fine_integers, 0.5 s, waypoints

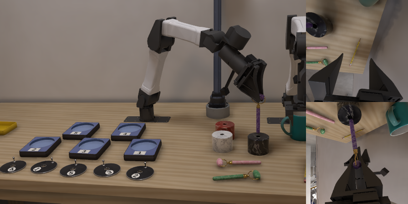R 344 160 187, 42 69 -59, -86 51 -2, 19. L 399 299 128, 1 3 -100, 4 100 3, 75. Camera 1568 129 586, -92 -24 -31, -23 97 -8
34409,15989,18669,-11254,19572,5456,1945,39902,29858,12785,613,31297,427,7500

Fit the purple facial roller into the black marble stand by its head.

34678,16145,18130,-11209,19519,5483,945,39904,29844,12784,620,31296,427,7500
